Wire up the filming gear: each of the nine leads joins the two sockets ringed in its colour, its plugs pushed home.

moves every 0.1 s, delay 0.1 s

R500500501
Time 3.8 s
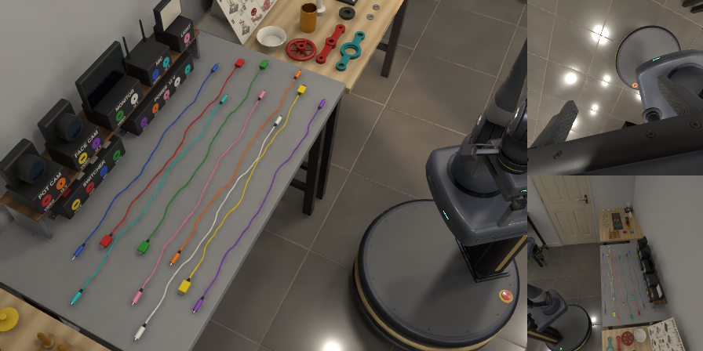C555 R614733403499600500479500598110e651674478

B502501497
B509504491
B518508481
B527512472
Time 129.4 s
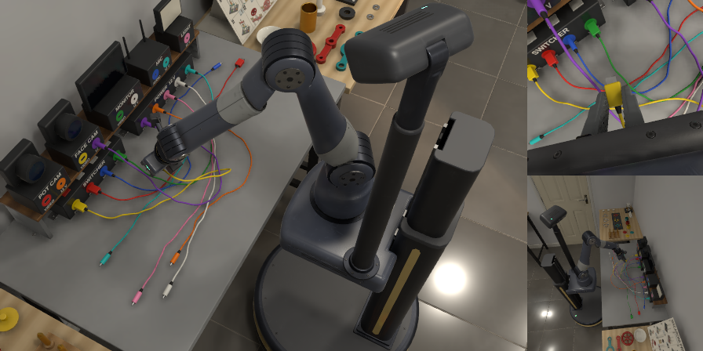C555 R429792464464587534568499573020e513683447

R446495491499483501500
R445495495500485501500
R447495500500490501500
R453496505500494501500
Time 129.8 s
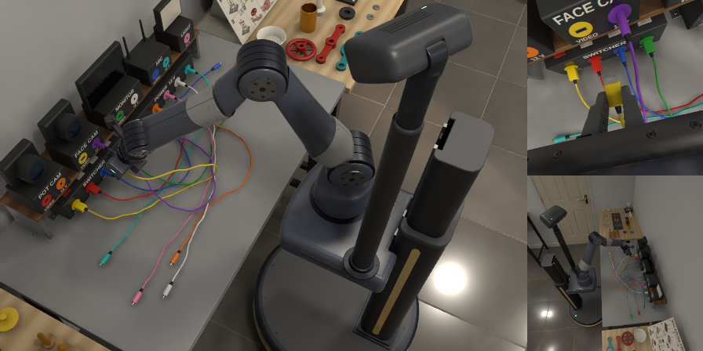C555 R407790460457587525551500586020e501690447

R465498509
R477499509
R490499506
hold
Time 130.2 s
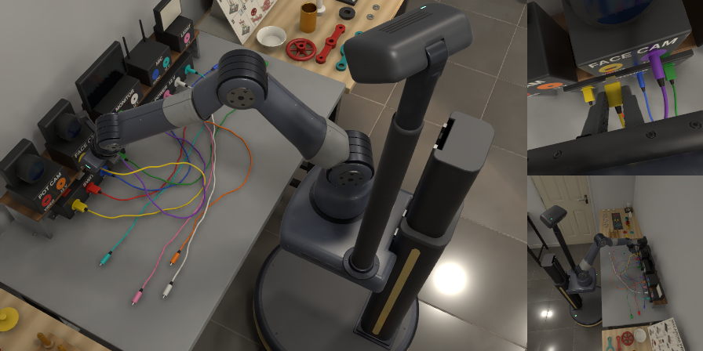C555 R390789463456587523546500589020e491697449

hold
hold
hold
R500498503
R498498505
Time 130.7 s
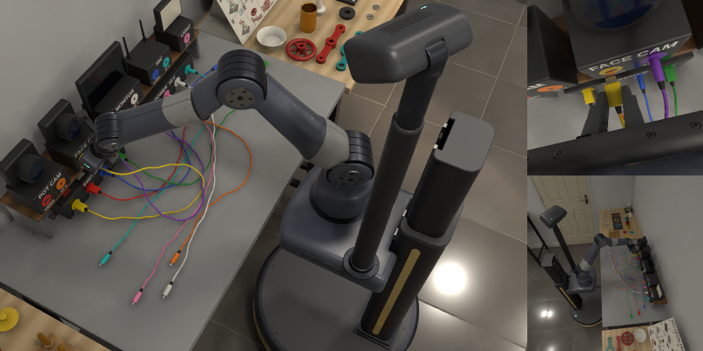C555 R390789464456586523546500589020e490698449

R496498506
R494499505
R494499504
R492498505
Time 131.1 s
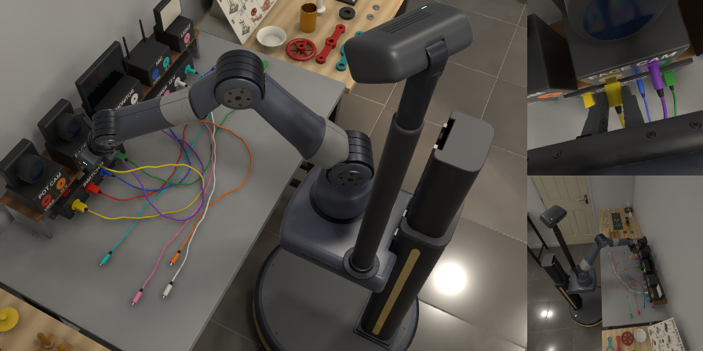C555 R389789465456587523546500589020e489699450

R489498506
R487497507
hold
hold
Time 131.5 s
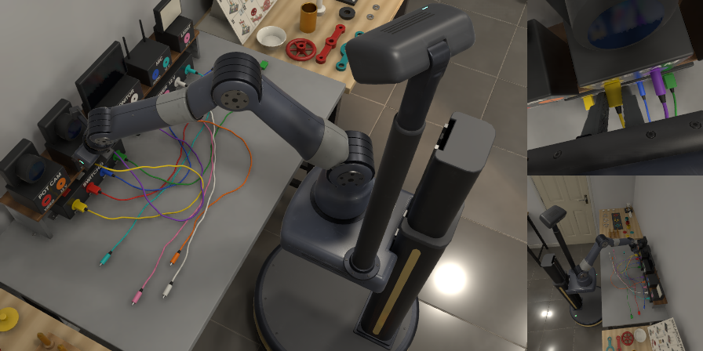C555 R387789466458588523546499589020e487701451

R496498503
R501499500
R502499500
hold
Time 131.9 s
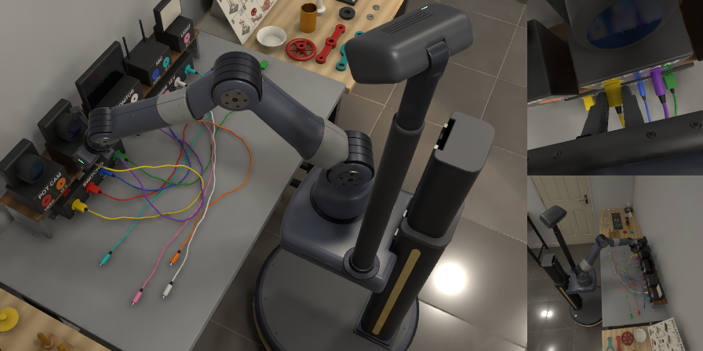C555 R387789466456587523546500589020e488700450

hold
R501499501500500500510
R501499501500500500508
hold
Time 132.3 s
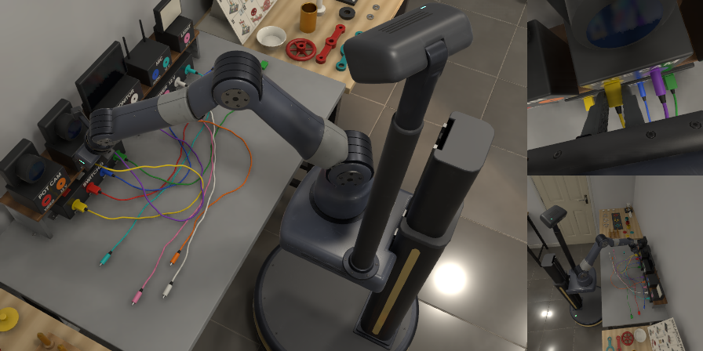C555 R387789466456587523546500589025e488700450

hold
hold
hold
R507490497
R513481493500499500500
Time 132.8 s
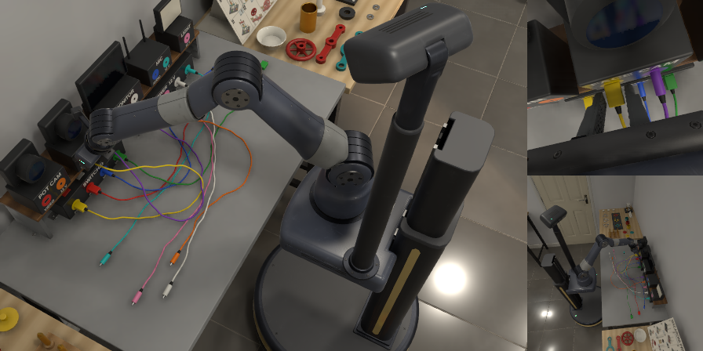C555 R387789466456587523546500589028e488700450

R521480486500494500500
R527487480500488500492
R528495478500484500500
R525502480500482500500
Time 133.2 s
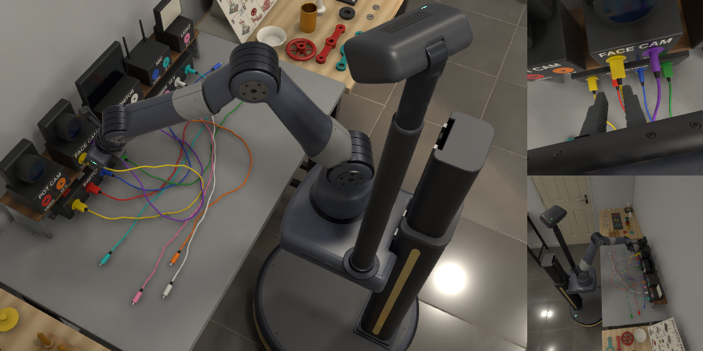C555 R396782459453587518535500594020e497692449

R523507481499481500500
R522509481499481500500
R521510481500482500500
R521511481500481500500
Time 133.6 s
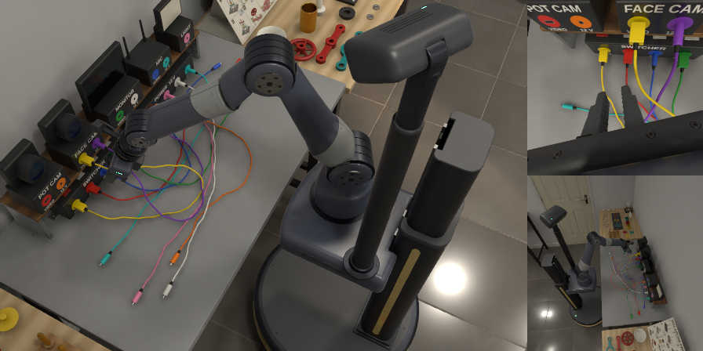C555 R406786450450587503507500600020e504687448

R521511481500481500500
R521512482500481500500
R521512481500481500500
R521512481500481500500
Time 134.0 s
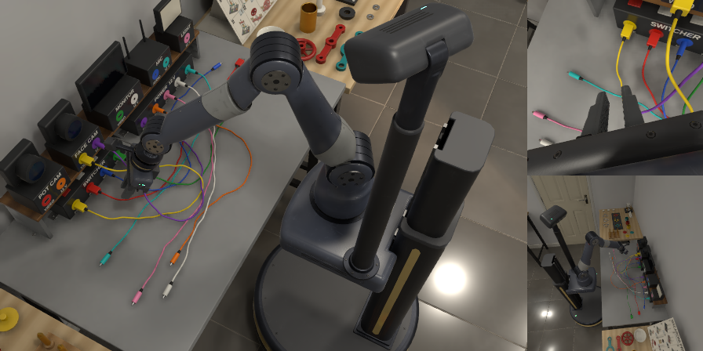C555 R415791441451587489478500598020e507686448

R521512481500481500500
R521512481500480500500
R521512481500480500500
R521512481500481500500
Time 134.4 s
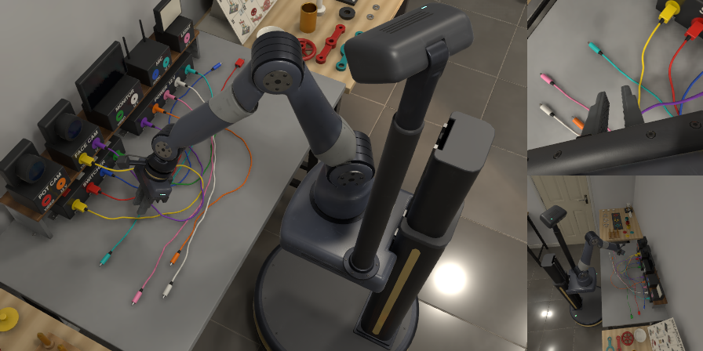C555 R424797433456587476451500587020e508685448

R520512481500481500500
R520512481500480500500
R521513482500480500500
R521513481500481500500
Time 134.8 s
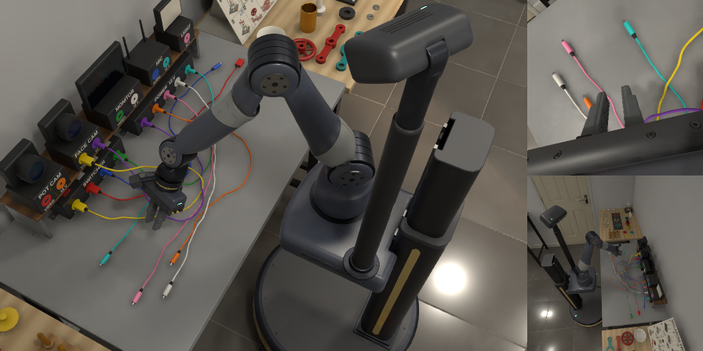C555 R432802424465587464428500569020e506686447

R522513480500481500500
R522514480500482500500
R519518483500488500500
R515520487
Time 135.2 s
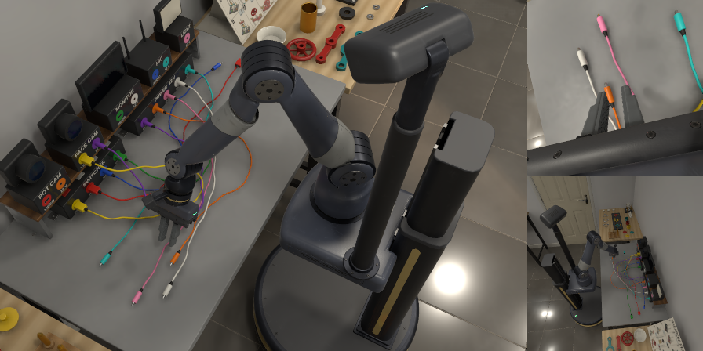C555 R441809415476587456412499547020e503688445

R508512494500499500500
hold
hold
R501499501
R501501500
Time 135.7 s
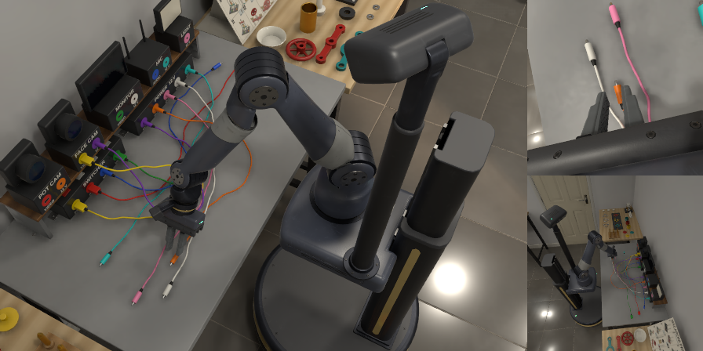C555 R444814412477587456411500545020e500690443

R500509500499499500500
R499518501
R499520502500499500500
R500517501
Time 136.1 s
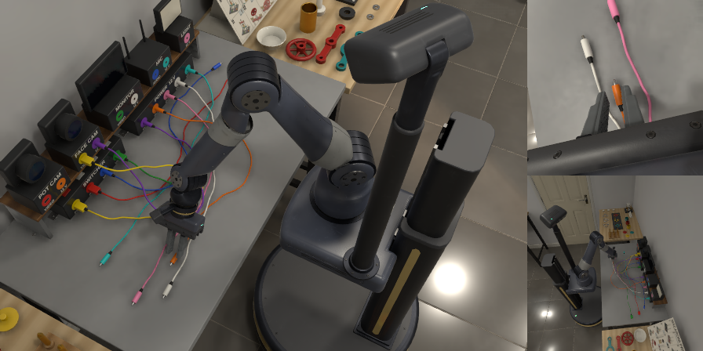C555 R444818412478586455410500544020e497693443

R501512500
R501507500
R501503501
hold
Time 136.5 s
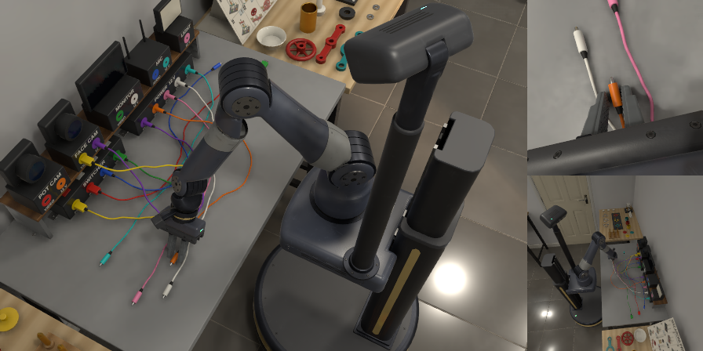C555 R443824412478586455410500544020e492697442

hold
hold
R501500501500500500480
hold
hold
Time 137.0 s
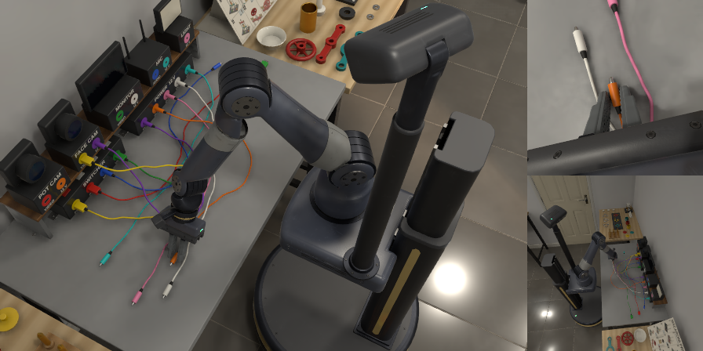C555 R443824413478586455410500544012e492697442

hold
hold
hold
R500489501
R497477502500501500500
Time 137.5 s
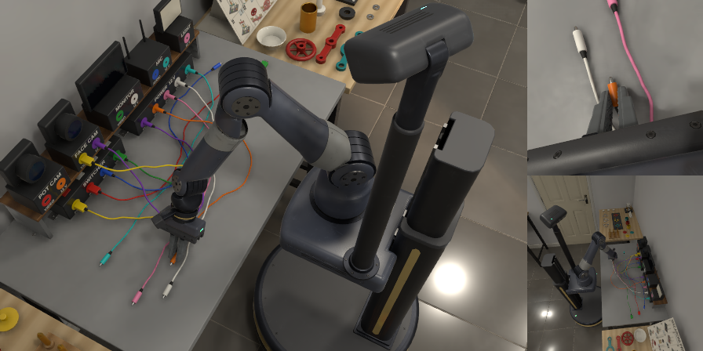C555 R443824413478586455410500544011e492697442

R490470505500506500500
R484470508500512500500
R481476510500516500500
R481482510500517500500
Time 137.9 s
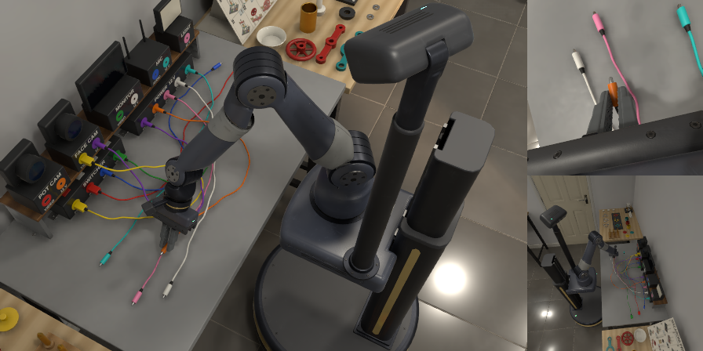C555 R438811415473587458416500555011e499691444

R481485510500518500500
R481486511500519500500
R480487511500518501500
R479487511500518501500
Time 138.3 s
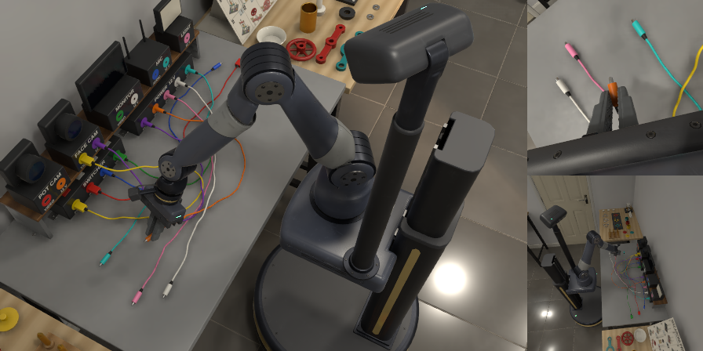C555 R431806419464587466432500573011e503688444

R480489510500518500500
R480489510500519500500
R480490511499519500500
R479490511499518500500
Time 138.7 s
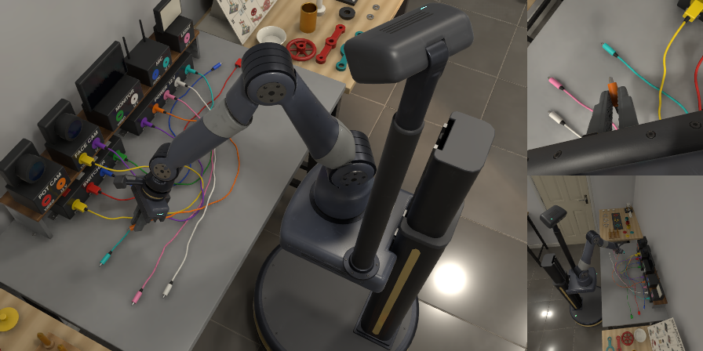C555 R420800424455587479458500591011e504688443

R479491512500518500500
R479491511500519500500
R479491511500519500500
R479491512500518500500
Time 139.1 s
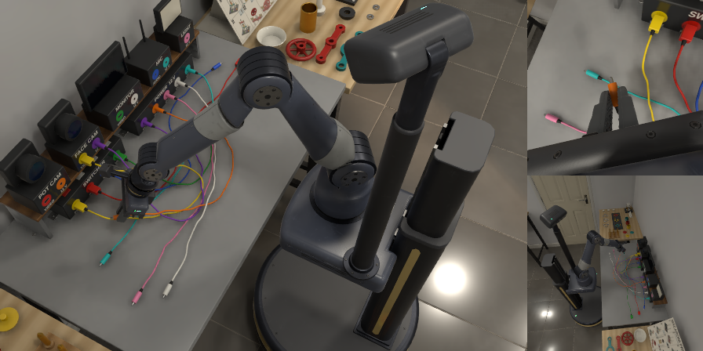C555 R410797429451587492484500599011e502689442

R479491512500518500500
R479491511500519500500
R479492512500519501500
R479492512500519501500
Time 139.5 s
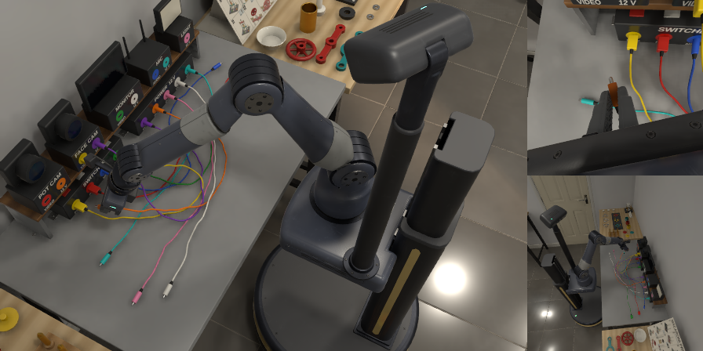C555 R400793434451587506512500599011e498692441

R478492512500519500500
R477493512500518500500
R474494514500515500500
R472494516500511500500
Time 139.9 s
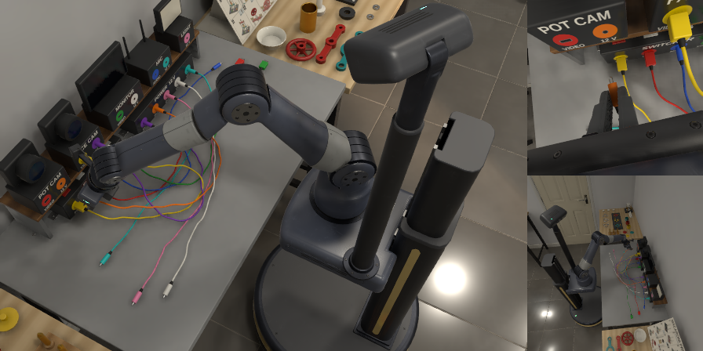C555 R390790439454587519539500592011e491698439

R476496514500506501500
R482498510500502501500
R491498505
R498499502
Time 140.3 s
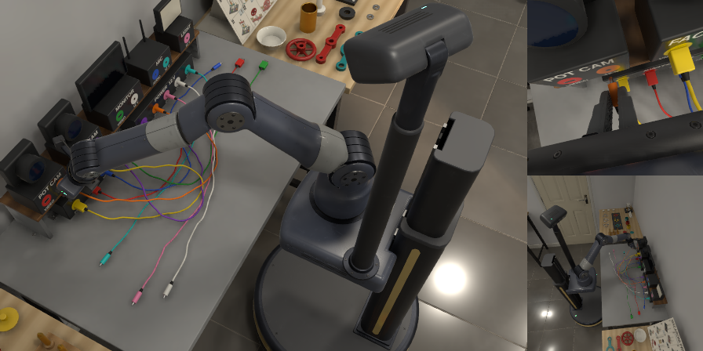C555 R380789445456587523546500589011e484705440

hold
hold
R501498501
R499498502
R496498503
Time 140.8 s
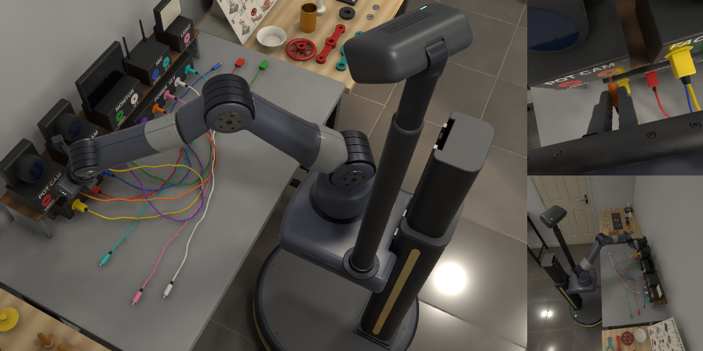C555 R380789445456587523546500589011e483706440

R494499504
R493499505
R492498506
R490497506
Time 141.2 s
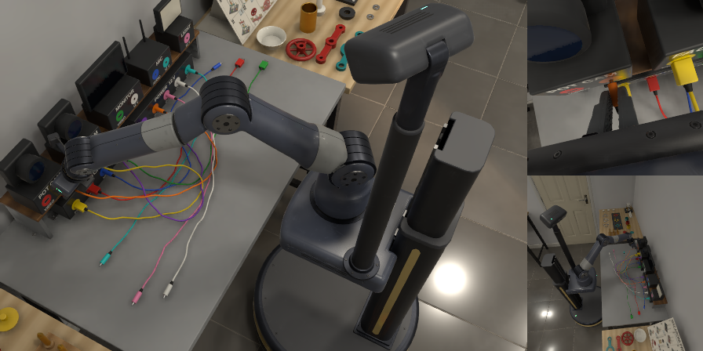C555 R378789446457587523546500589011e482707441

R488497507
R490497506
R492497505
R497498503
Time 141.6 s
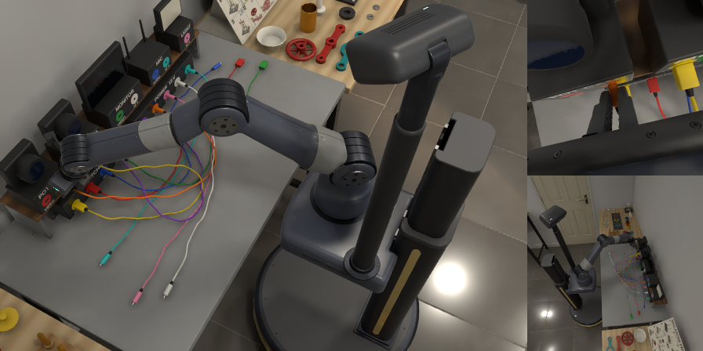C555 R377789447458588522546499589011e480710441

R502499500
R503499500
hold
hold
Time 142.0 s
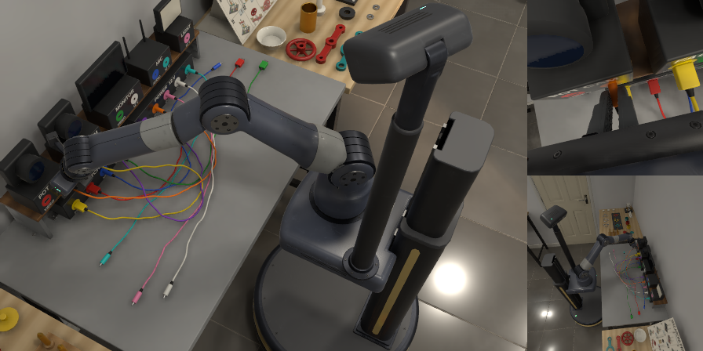C555 R377789447455587523546500589011e481708441

R502499501500500500510
hold
R502499500
hold
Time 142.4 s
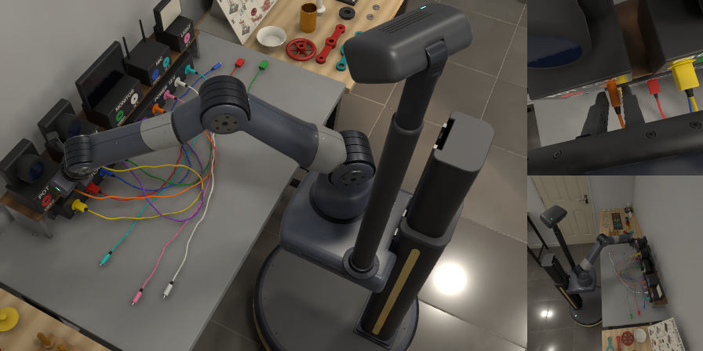C555 R377789447456587523546500589021e481708441

hold
hold
R506490498
R512481494
R521480487500495500500
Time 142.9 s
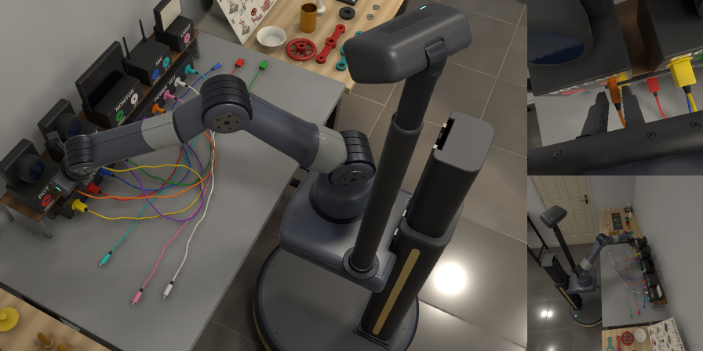C555 R378786446455587523546500589021e482707441

R528485481500490500500
R529493479500486500500
R526501480500483500500
R523506482500482500500
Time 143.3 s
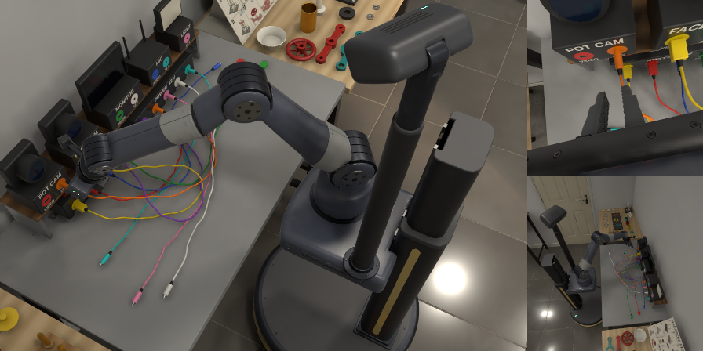C555 R388781439453587517533500594021e492697440

R523508481500482500500
R523509481500482500500
R522510481499481500500
R522510482499481500500
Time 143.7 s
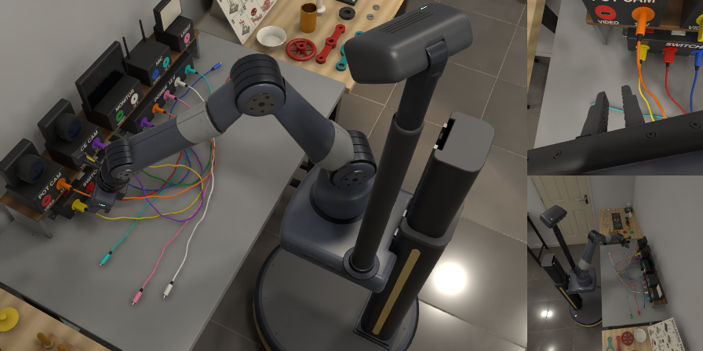C555 R397785430450586504506499600021e499692440

R522511482500482500500
R522510482500482500500
R522511482500482500500
R522511482500482500500
